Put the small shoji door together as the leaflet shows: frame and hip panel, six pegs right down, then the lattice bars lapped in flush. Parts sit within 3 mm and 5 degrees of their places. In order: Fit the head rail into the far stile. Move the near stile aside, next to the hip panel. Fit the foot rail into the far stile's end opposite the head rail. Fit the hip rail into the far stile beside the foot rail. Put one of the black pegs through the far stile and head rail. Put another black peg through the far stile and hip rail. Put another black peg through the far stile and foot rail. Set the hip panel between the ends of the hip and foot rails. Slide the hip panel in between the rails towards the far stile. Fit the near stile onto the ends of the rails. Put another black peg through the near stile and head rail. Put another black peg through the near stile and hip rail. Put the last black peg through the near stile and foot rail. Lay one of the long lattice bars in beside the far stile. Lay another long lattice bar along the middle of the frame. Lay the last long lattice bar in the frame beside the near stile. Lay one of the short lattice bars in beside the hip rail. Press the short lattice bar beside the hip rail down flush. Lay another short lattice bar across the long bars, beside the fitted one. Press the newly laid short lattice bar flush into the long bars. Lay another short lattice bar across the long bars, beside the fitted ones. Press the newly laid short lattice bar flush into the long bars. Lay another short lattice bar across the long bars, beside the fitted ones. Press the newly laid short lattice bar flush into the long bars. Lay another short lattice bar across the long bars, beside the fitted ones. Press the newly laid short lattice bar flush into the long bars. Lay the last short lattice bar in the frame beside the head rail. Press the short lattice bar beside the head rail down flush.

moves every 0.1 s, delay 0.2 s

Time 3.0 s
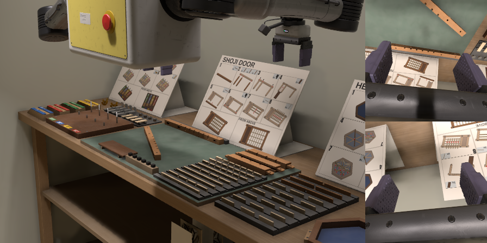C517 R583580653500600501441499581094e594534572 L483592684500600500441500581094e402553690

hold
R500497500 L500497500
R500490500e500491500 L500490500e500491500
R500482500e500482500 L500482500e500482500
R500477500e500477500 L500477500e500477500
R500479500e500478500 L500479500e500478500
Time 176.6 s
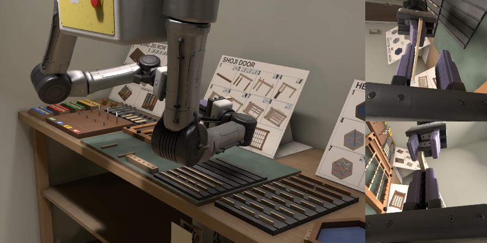C517 R515607644442476578514403481004e499603541 L502604654556529423483596524034e405594649

hold
hold
L513502502499500500480
L528504504
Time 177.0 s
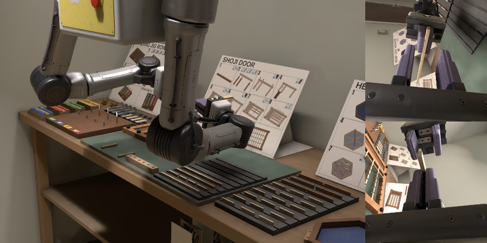C517 R515607645444474578515403479004e498603541 L503603653557526422485596521034e405594649

L540506505
L541507505499501500500
L533506501
L523504496
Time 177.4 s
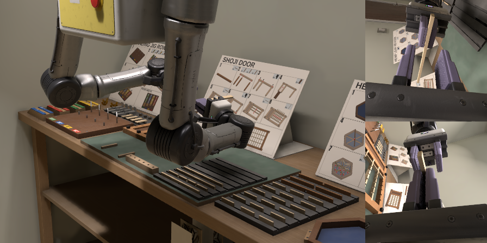C517 R515607645444474578515403479004e498603541 L515605654557525421485597520024e419597652

L512504493
L506503493
L503501496
L501500498
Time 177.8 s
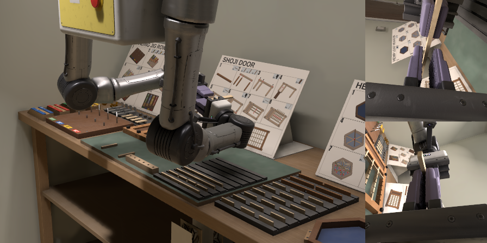C517 R515607645443474578515403479004e498603541 L523607653556524421485597519014e425598652

hold
L500500500500500500486
L500500500
hold
hold
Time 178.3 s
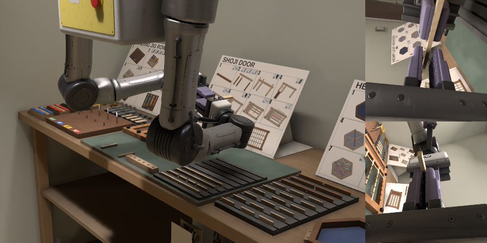C517 R515607645443474578515403479004e498603541 L524607652556525421485597520014e425599652

hold
hold
hold
hold
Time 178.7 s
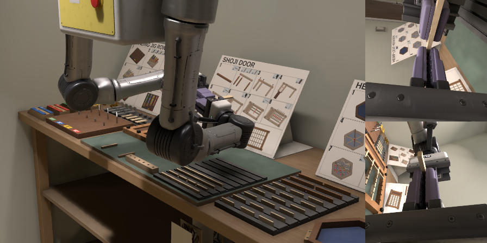C517 R515607645443474578515403479004e498603541 L524607652556525421485597520004e425599652

R500500500500500500510
R500500500500500500505
hold
hold
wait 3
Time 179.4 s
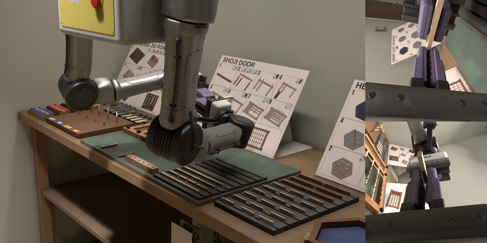C517 R515607645443474578515403479009e498603541 L524607652556525421485597520004e425599652

hold
R504502496 L498499503
R507503490 L495500508501500500500
R512505483499499498500 L490504515505500503500
R515506478499498495500 L486510522508500506500
R515507476498495490500 L484516527512500509500e490492517
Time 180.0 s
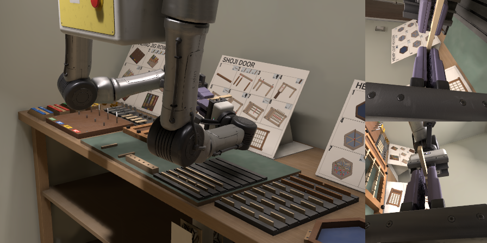C517 R518608641443475578515403480009e500603538 L522608655556528422484596522004e423598654

R513505477496493486500 L483521529514500511500
R511504479495492484500e523502483 L483523530515500512500
R511504479495492483500e523500484 L482523531515500512500
R511505479495491483500 L481522532516500511500
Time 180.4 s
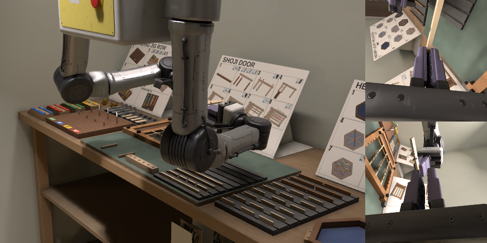C517 R523610631433490574498401485009e508604530 L515616667550549429470587539004e419594662

R512504478495491483500 L481522530516501511500
R511505478495491483500 L482522530515501512500
R511504478495491482500 L482522531515500512500
R512504479495491482500 L481522532516500512500
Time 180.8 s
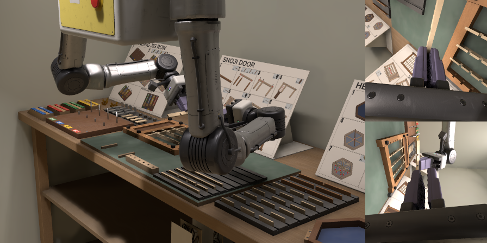C517 R528612622425513565475404491009e519604523 L507625680540571442458570557004e416589670

R512504478495491483500 L481522531516500512500
R513505478495492483500 L481521532516500512500
R513505478494492482500 L481521531515500511500
R513504478494491482500 L482520530514501510500
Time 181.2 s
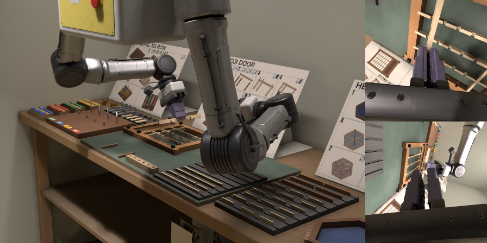C517 R533614613424537553453412493009e529601517 L499634693526588460447548570004e414584676

R514504478495491483500 L485519526513501510500
R514504478495491483500 L490515517509500507500
R514504478495492483500 L495511508
R513504478495492483500e516492488 L498506503502500501500
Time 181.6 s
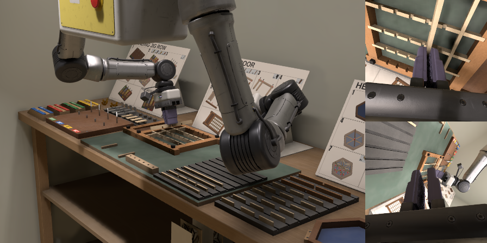C517 R539616604430559541433426492009e539598511 L493642703513596476443528577004e415582679

R514504478495491483500e515492488
R514503478494491482500e516490488 L500500500
R515503478494491482500e516488487
R515503478495492483500e515489486
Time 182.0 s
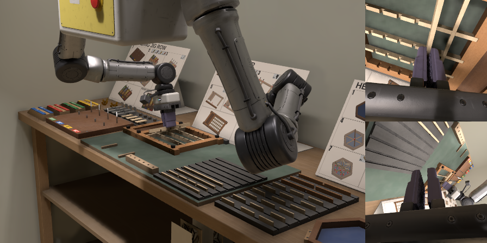C517 R544617595444578527417445488009e546594505 L492643704513597478443526578004e415582679

R515503478495492483500e514489486
R515503478495491483500e513489486
R515502478495491482500
R515502478494491482500
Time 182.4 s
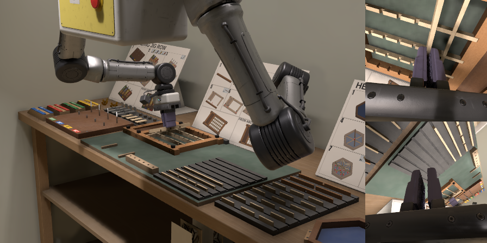C517 R551619586463591516408466480009e551589499 L492643704513597477443526578004e415582679

R515502478494492483500
R515502479495492483500
R515502480495492484500
R512501484496493487500
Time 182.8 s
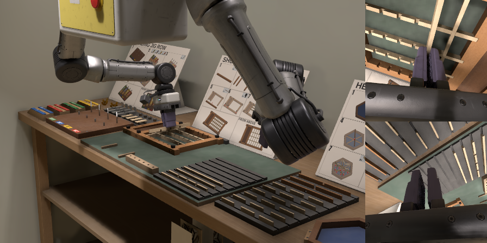C517 R557620577486599505405488471009e556584493 L492643704513597477443526578004e415582679

R508500489497496491500
R504500494499498495500
hold
hold
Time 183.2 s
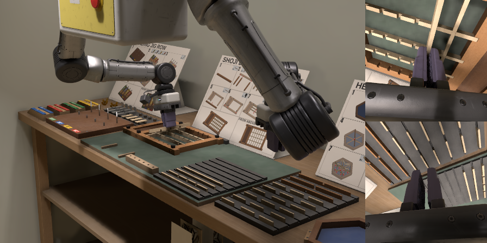C517 R561620571500600500407500464009e558581490 L492643704513597477443526578004e415582679

hold
L500503500499500500500
L500507499
L501507499499500501500
L500505500
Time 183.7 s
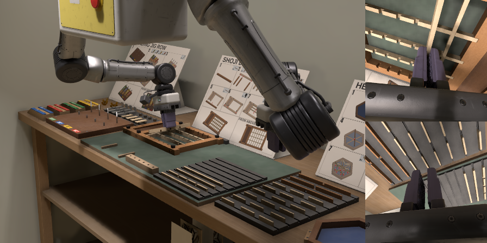C517 R561620571500600501407500464009e558581490 L492645704513596477443526578004e415583678

L500502501500499500500
L499501501
L499501501500498500500
L500501502500498500500
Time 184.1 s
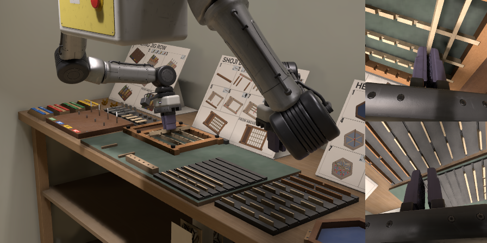C517 R561620571500600501407500464009e558581490 L492646704512596476442526577004e416583678

L502501503
L503500503501500499500
L503501502501500498500
L502502502502500497500
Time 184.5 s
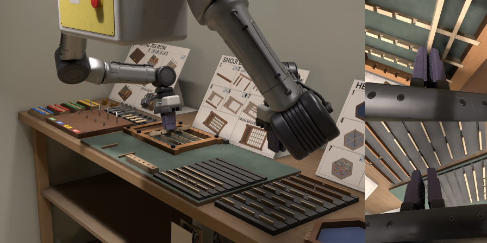C517 R561620571500600501407500464009e558581490 L492646705513596477441526576004e416583678

L501501502502501498500
L501500502502502500500
L501501501507502504500
L501501500512501508500
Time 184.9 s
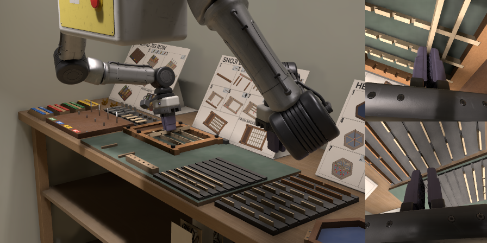C517 R561620571500600501407500464009e558581490 L492647705514597479443526578004e416583678

L502501499515500510500
L502502499514500509500
L502503499508500505500
L501503500503500502500
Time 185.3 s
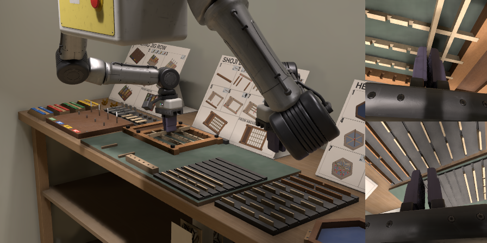C517 R561620571500600501407500464009e558581490 L492647705502600497441504581004e417584678

L499502500
L497501499
L498500498
L500500497
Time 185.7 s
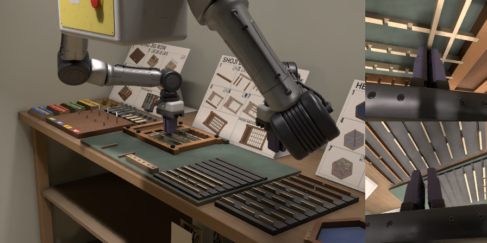C517 R561620571500600501407500464009e558581490 L492648705500600499441501581004e417584678

L503500499
L504501501
L503500502
L501500502
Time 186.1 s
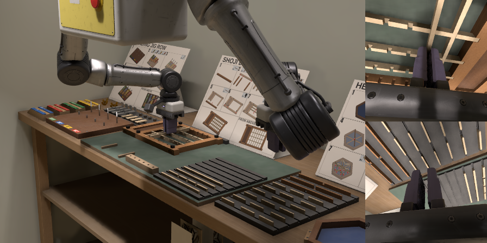C517 R561620571500600501407500464009e558581490 L493648705500600499441501581004e418584677

L500500502
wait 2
L500500502500500500510
L500500502500500500509
hold
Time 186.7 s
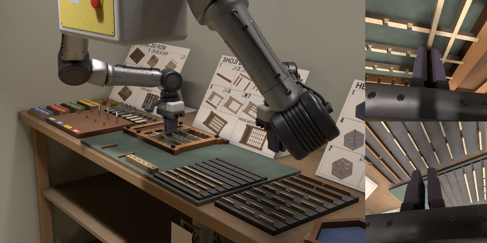C517 R561620571500600501407500464009e558581490 L493648705500600499441501581004e418584678

hold
L500497499
L499493497501500500500
L500492495
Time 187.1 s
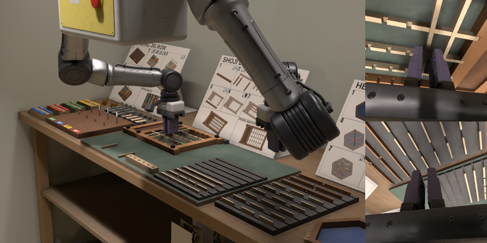C517 R561620571500600501407500464009e558581490 L493648705500600499441501581013e418584678

L503496492
L505501493
L504506496
L502508500
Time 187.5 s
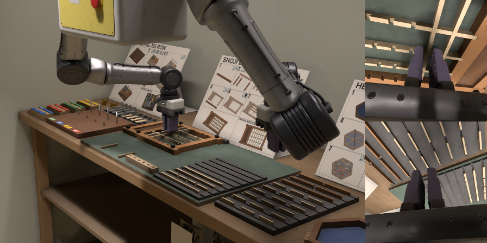C517 R561620571500600501407500464009e558581490 L493646703500600500441500581013e418584677

L502506501
L502504501
L501502501
hold
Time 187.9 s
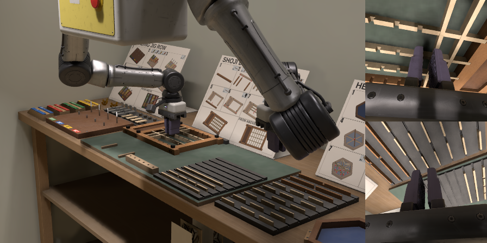C517 R561620571500600501407500464009e558581490 L494648702500600500441500581013e419585677

hold
L501497501
L501492499500501500500
L502485494500503500500
L503483485500507500504
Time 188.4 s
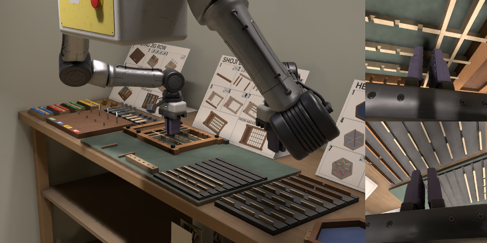C517 R561620571500600501407500464009e558581490 L495647702500600500441500581013e419585677

L505485473500512500500
L508490462500517500500
L509493457500520500500
L509493455500520500500
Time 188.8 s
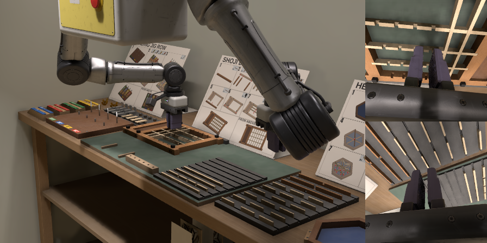C517 R561620571500600501407500464009e558581490 L497641692500600500455500589017e417584677

L509493456500520500500
L509495456499520500500
L509497456499520500500
L510498456500520500500
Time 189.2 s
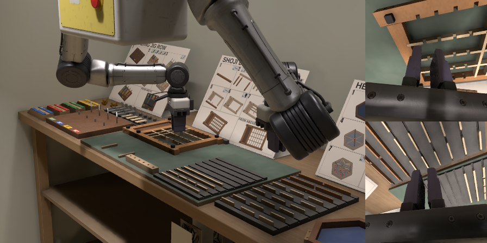C517 R561620571500600501407500464009e558581490 L501638674500600500483500599017e419586675

L509499456500520500500
L509500456499520500500
L509500456500520500500
L510500456500520500500
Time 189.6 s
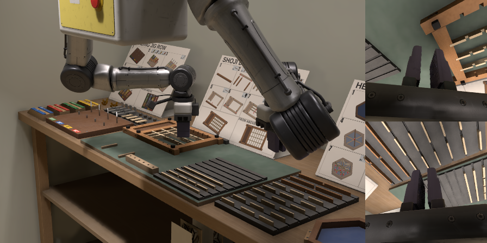C517 R561620571500600500407500464009e558581490 L504638655500600500512500599017e424590672

L509501456500520500500
L509501456500520500500
L509502456499520500500
L509504456499520500500
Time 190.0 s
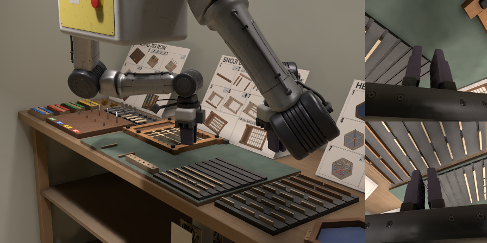C517 R561620571500600500407500464009e558581490 L508638637500600501540499592017e432594667

L509506456500520500500
L509507456500520500500
L509507456500520500500
L509507458500519500500
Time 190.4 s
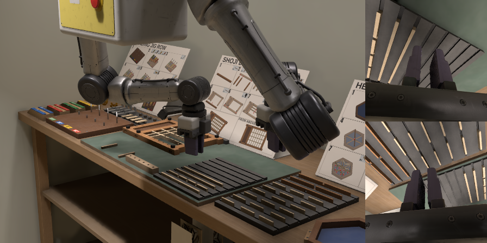C517 R561620571500600500407500464009e558581490 L512640619500600500565500576017e442597660

L507506466500515500500
L505504477500510500500
L502502490500505500500
hold
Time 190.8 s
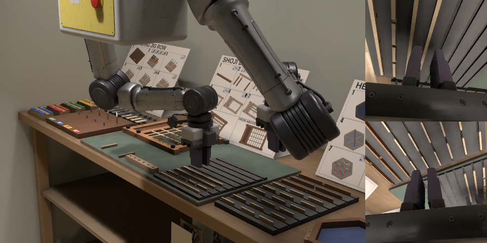C517 R561620571500600500407500464009e558581490 L515643604500600501580500560017e450599654

hold
L501508502
L503515502
L502517502
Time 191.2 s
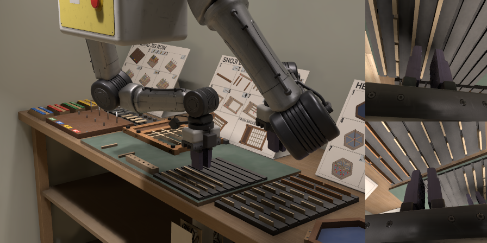C517 R561620571500600501407500464009e558581490 L516644604500600500581500559017e450599653

L501514501
L500508501
L500503500
hold
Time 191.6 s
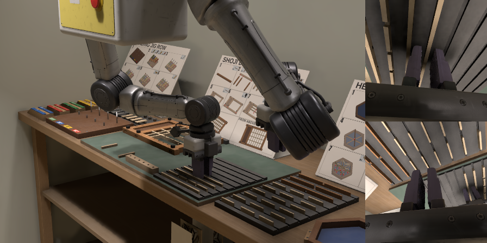C517 R561620571500600501407500464009e558581490 L516650605500600500581500559017e450599653

L500500500500500500483
hold
hold
hold
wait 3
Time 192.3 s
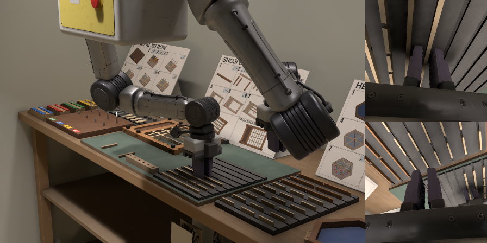C517 R561620571500600501407500464009e558581490 L516650605500600500581500559006e450599653

hold
L500497500
L500493500
L500486501
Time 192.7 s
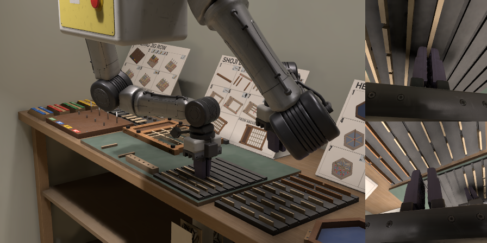C517 R561620571500600501407500464009e558581490 L516649605500600500581500559004e450599653

L500480502499499500500
L498478510499495501500
L495483522499490502500
L492489532499485502500
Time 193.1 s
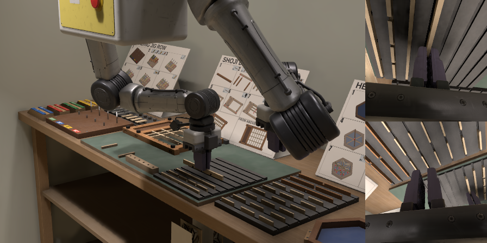C517 R561620571500600501407500464009e558581490 L516642606500600499579500561004e450599655

L490492538498482502500
L490493541498480503500
L491493542498480503500
L491494541498480502500
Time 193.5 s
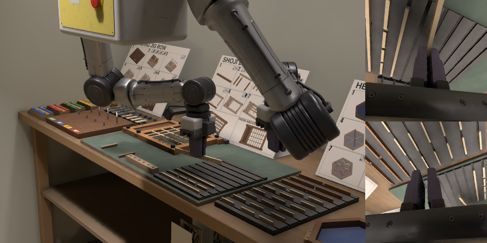C517 R561620571500600501407500464009e558581490 L512638621497600497562505579004e442597661

L491496541497480502500
L491499541497480502500
L491500542497480502500
L491500542497481501500
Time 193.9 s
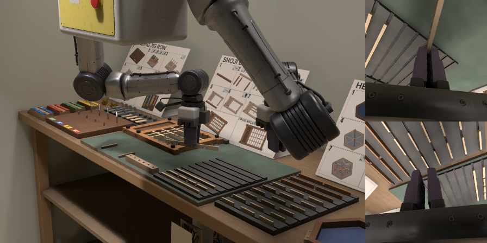C517 R561620571500600501407500464009e558581490 L509636638496600491536510593004e433594667

L491500541497481501500
L491500541497480501500
L492501541497480501500
L491501542497480500500
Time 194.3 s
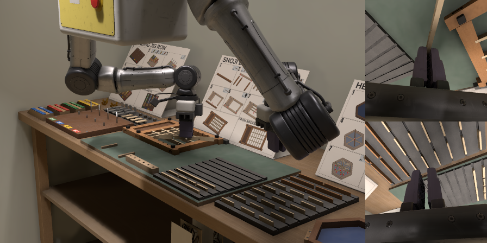C517 R561620571500600501407500464009e558581490 L505636656497599486509515599004e425590672

L492501542497480500500e486494504
L491503541497480500500
L492505540497481500500
L492507542497481499500
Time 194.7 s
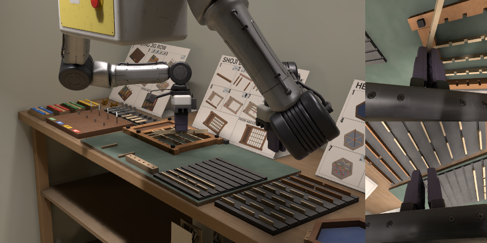C517 R561620571500600501407500464009e558580490 L501637673502598481480519596004e419587674

L492507542497480499500
L492508540498480499500
L493509538498482499500
L494510530498486499500
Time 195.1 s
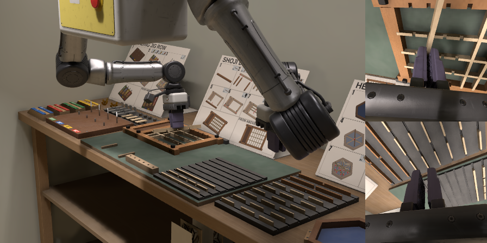C517 R561620571500600501407500464009e558580490 L498640690509597478454524586004e416585676

L497508518499492499500
L499506507500496500500
hold
hold
